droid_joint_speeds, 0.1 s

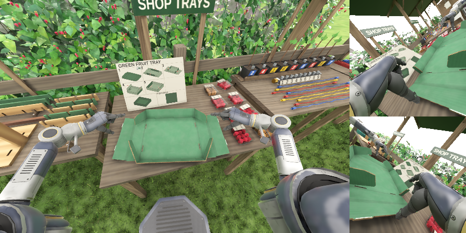R joints 83 41 -64 84 111 -79 -76, 471 -281 98, 34 54 -77, 40 65 64, 71, tips 15 -12 123, 15 105 123, 6 44 75, -10 40 66, -22 39 60. L joints 82 54 -83 84 126 -56 -78, 513 253 96, 38 -51 -77, -46 62 -64, 72, tips 15 13 123, 16 -106 124, 6 -44 75, -10 -40 66, -22 -39 60. Torso joints 521. Base. Head -6 49. Camera 110 -8 580, 66 -7 -75, -10 -100 0

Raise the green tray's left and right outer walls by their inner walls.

[0.07, -0.12, -0.04, -0.06, -0.07, -0.06, -0.14, 0.26, 0.000, 0.000, 0.000, 0.000, 0.000, 0.000, 0.000, 0.000, 0.000, 0.000, 0.000, 0.000, 0.000, 0.000, 0.000, 0.04, -0.15, -0.07, -0.01, -0.08, 0.01, -0.10, 0.25, 0.000, 0.000, 0.000, 0.000, 0.000, 0.000, 0.000, 0.000, 0.000, 0.000, 0.000, 0.000, 0.000, 0.000, 0.000, -0.002, 0.000, 0.000, 0.00, 0.00, 0.00]
